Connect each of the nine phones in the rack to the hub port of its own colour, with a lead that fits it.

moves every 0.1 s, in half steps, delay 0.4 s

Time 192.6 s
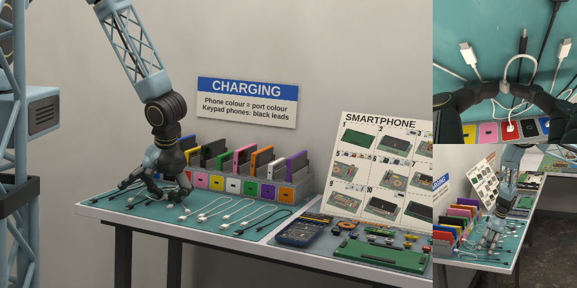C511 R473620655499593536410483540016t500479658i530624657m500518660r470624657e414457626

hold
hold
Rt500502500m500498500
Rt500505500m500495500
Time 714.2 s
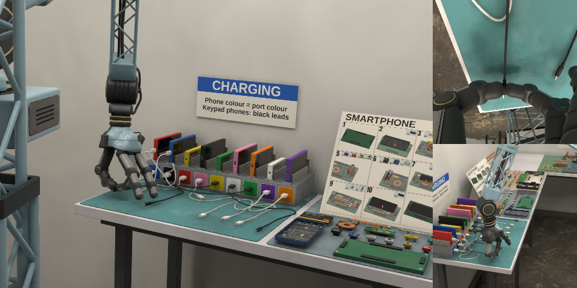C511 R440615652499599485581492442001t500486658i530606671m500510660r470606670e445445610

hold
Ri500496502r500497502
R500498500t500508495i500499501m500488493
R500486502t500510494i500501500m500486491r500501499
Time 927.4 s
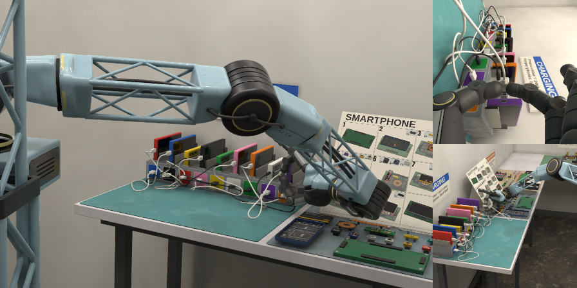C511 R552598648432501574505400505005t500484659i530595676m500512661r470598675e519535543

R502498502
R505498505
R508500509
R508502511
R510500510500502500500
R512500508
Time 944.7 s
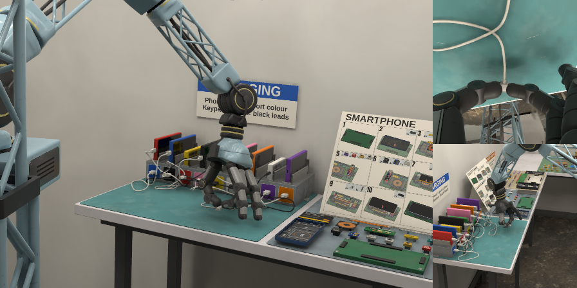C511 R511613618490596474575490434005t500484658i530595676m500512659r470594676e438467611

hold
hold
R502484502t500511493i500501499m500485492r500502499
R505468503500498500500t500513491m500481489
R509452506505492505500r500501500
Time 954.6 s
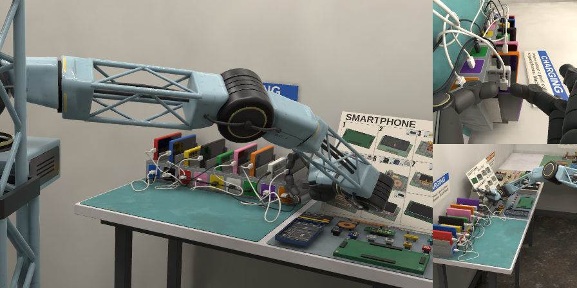C511 R556598655434505575502400509017t500477658i530596675m500517660r470596675e517540549

R498500498t500501500
R495498495
R492498491502504500500t500502500i500504498r500504498
R490498492506510499500t500503500i500514493r500514493
R488500492508516500500i500516491r500516491
R487500495509518502500i500519488r500519488
R487500497506516501500i500516489r500514490
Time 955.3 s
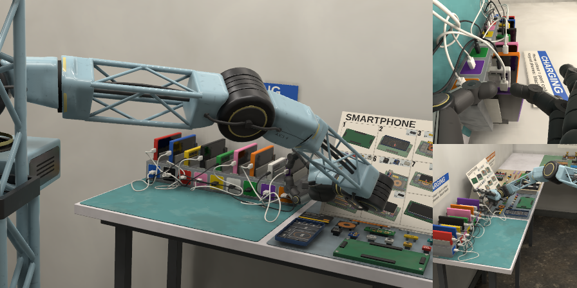C511 R555598655434505575502400508018t500477658i530596675m500518660r470596675e517537547

R488500501504512501500t500501500r500511492
R492500502i500506495r500506495
R498500500502502500500t500501499
Rr500501499
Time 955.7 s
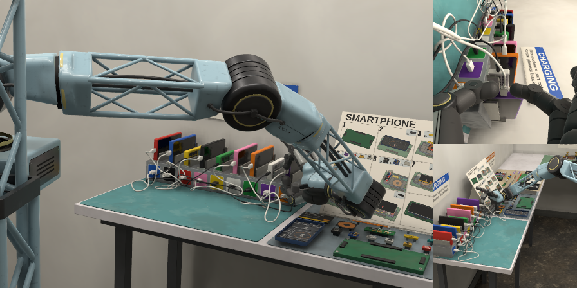C511 R553598653443500582503400502015t500479658i530615664m500518660r470616664e520530538

Ri500503497r500504497
hold
Rt500503500i500503497m500496500r500502498
R500498502t500504500m500495500
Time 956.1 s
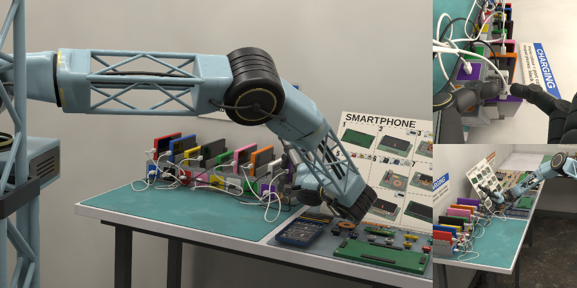C511 R552598654446498584503400500014t500480658i530622659m500518660r470622660e520529536

Rt500504500m500495500
R498498502t500501500i500503497m500497499
Rt500505497i500500499m500491495r500494505
Rt500508495i500496503m500486492r500493506
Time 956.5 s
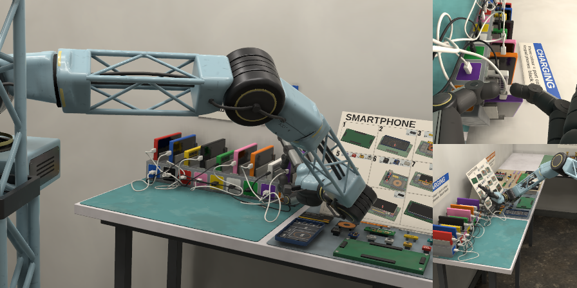C511 R552598654446498584503400500011t500481658i530622660m500516660r470625657e520529536

R500498502t500508496i500493505m500488493r500493506
R501498504i500494504m500490495r500492506
R503498505i500497502r500492506
R504500509i500499500r500492506
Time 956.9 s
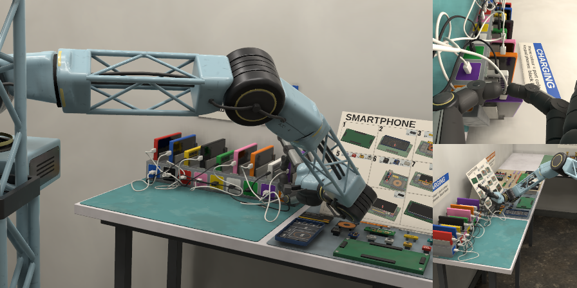C511 R552598654446498584503400500005t500484657i530620661m500512659r470624658e520529536

R507500513r500492505
R508500517t500506498m500492496r500492505
R508500519m500493497r500493504
R508498521t500505498i500505497r500493504
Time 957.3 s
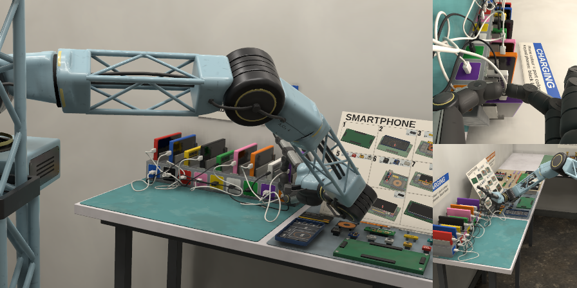C511 R552598654446498584504400500002t500485656i530606671m500510658r470613666e520529536

R509496523t500506498m500491497r500494503
Rt500507498m500489496r500495502
Rt500509497m500487495r500496502
Rt500510496m500486493r500496502
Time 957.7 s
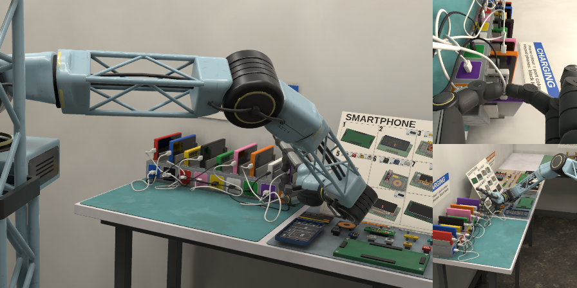C511 R553598654446498584504400500003t500485656i530602674m500511658r470604672e520530537

hold
R508496519t500508497i500502498m500487494r500500499
R506496517t500503499i500505496m500495498r500513493
R505498513t500498502i500514489m500503502r500524486
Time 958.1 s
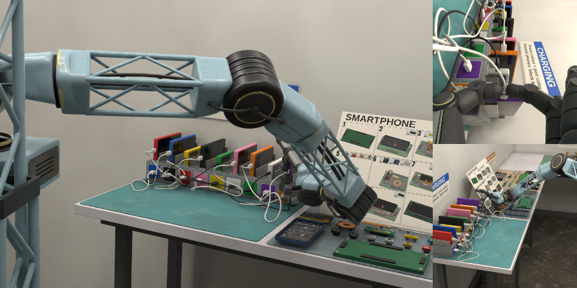C511 R553598655447498585504400500004t500485656i530607671m500511658r470597675e520530537

R504498511t500496502i500516488m500506503r500521487
R502498510t500496502m500507503r500516487
R496498501t500497501r500508493
Rt500497501i500505496m500502500r500509492
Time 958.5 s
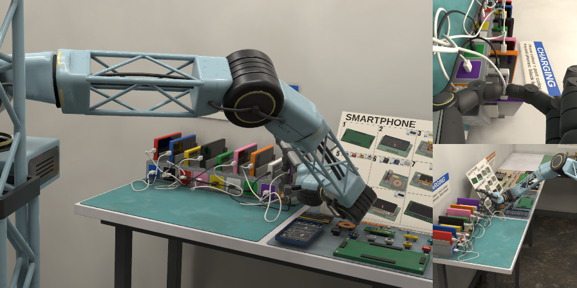C511 R553598655447498585504400500005t500484656i530608670m500512658r470608670e520530537

R500498492t500498501i500504496r500503497
R502500491i500503497m500499500r500504496
R505500487t500501500i500503497
R510500479i500505496r500503497
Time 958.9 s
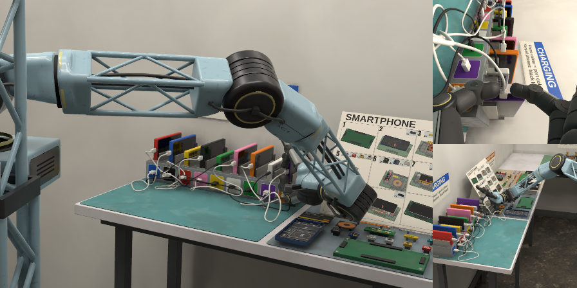C511 R553598656446498584503400500016t500479658i530622660m500519660r470621660e520530538

R516500470r500503497
R519500465i500503497
R519500465r500503497
R513502475
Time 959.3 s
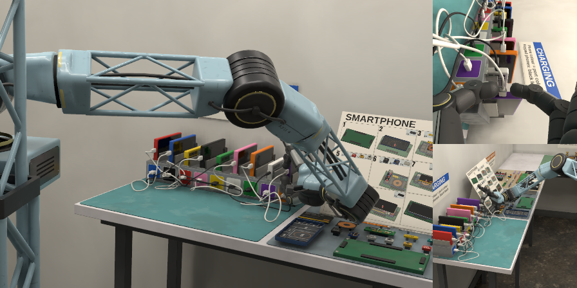C511 R554598653446498584503400500016t500479658i530622659m500518660r470621661e520530536

R506502489r500503497
R500500498r500503497
Rr500503497
hold
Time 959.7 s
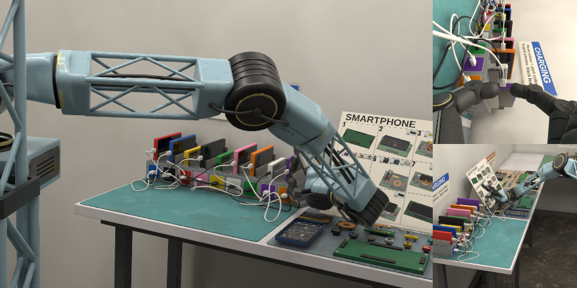C511 R558598646446498584503400500015t500479658i530625656m500518660r470618663e521531532

R500490500t500497500m500504500r500505496
R502472500t500494500m500507500
R504446497t500490500m500510500
R501424496t500488501m500511500r500505496
R489408498500500498500t500488501m500512501r500505496e498428464
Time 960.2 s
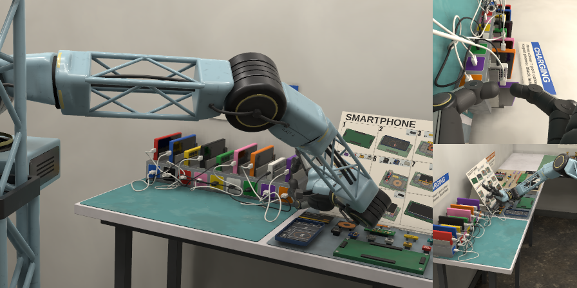C511 R558598645446498584503400500015t500479658i530625656m500518660r470616665e521531532

R470396502497500495500t500488506m500512506e494408450
R448402505492502483500t500488511m500512511e485382446
R429424511485504468500t500489514m500511515e474370436
R417452515479504457500t500490512m500510512e469382431
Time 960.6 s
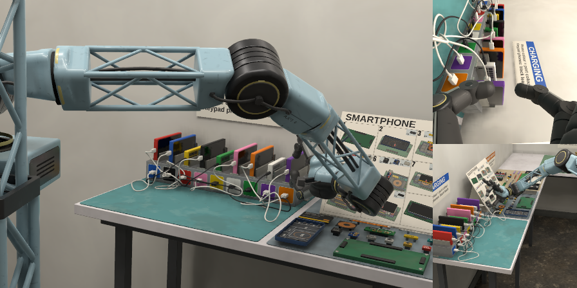C511 R558585645446498584503400500036t500469659i530625656m500529660r470621660e521518527

R415472514475504450500t500490507m500510506e464392436
R415482516473502449500t500490503m500510502e461402451
R415488516472500447500t500490500m500509500e457406470
R418496517470500447500e451404492
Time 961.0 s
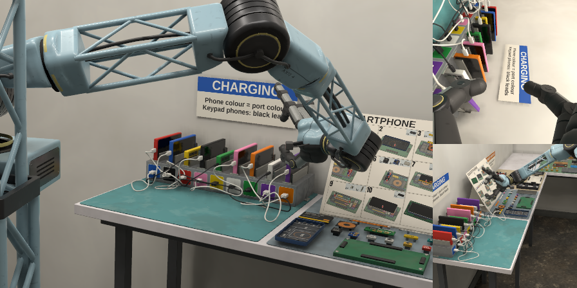C511 R546568647449514585487401508067t500455671i530625656m500545674r470625657e516493514

R418500517470498447500t500496499e443398518
R422502518471498451500t500498500e435394542
R430504517472496455500e429398562
R440508515473496459500e422402576
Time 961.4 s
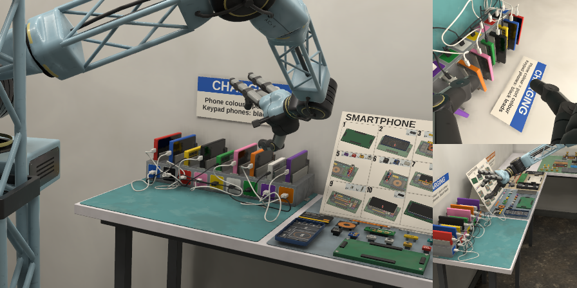C511 R528566650463547580452417527091t500442676i530625656m500556678r470625657e507473506

R450508513476496466500e420414578
R459508511480496472500e424430575
R465508507481498475500e425438573
R467510507482498475500e422444576
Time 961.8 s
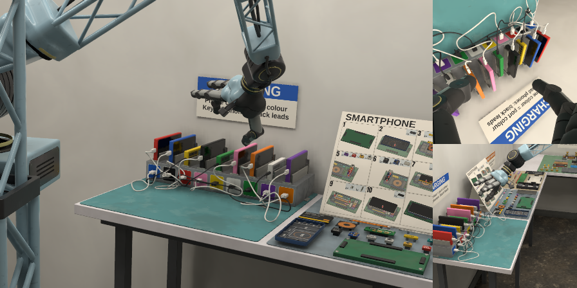C511 R513567653483573567426446540095t500439676i530625656m500558678r470625657e492452518

R469510507483496477500e424452573
R475512505484496481500e431464568
R480512504484498483500e434470563
R481512506486498482500e436476563
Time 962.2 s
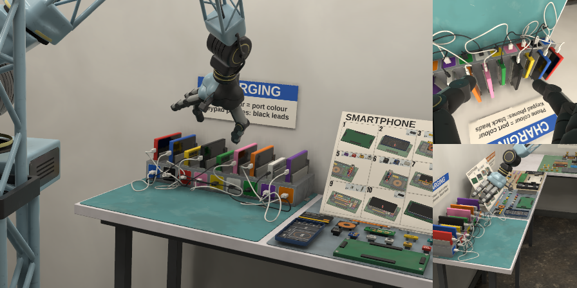C511 R505569655498583555416468544096t500439676i530625656m500558678r470625657e477438533

R481512506486498481500e437480560
R486516503486498482500e445486557
R492514502489498486500e457492546
R496508501e477496525
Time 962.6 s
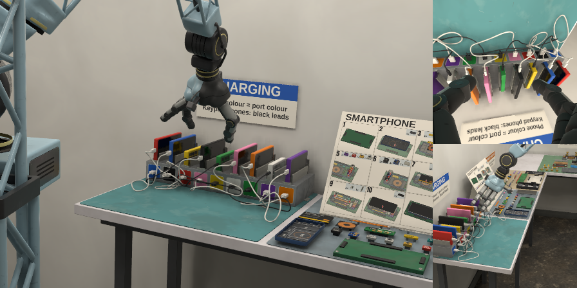C511 R500572656509588546412486545096t500439676i530625656m500558678r470625657e463432547

R500502500497500496500e490500510
hold
hold
hold
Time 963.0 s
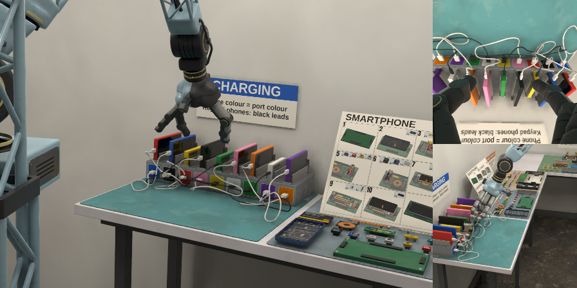C511 R498575657518590539410499543096t500439676i530625656m500558678r470625657e455430555

hold
hold
hold
hold
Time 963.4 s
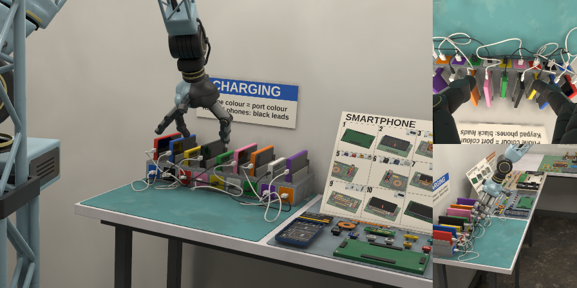C511 R498575657519591538410500543096t500439676i530625656m500558678r470625657e455430556

hold
hold
hold
hold
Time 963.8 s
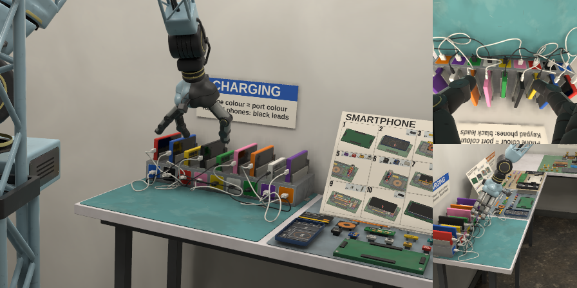C511 R498575657519591538410500543096t500439676i530625656m500558678r470625657e455430556

hold
hold
hold
hold
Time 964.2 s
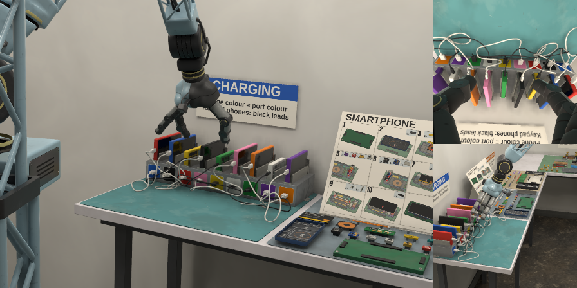C511 R498575657519591538410500543096t500439676i530625656m500558678r470625657e455430556

done
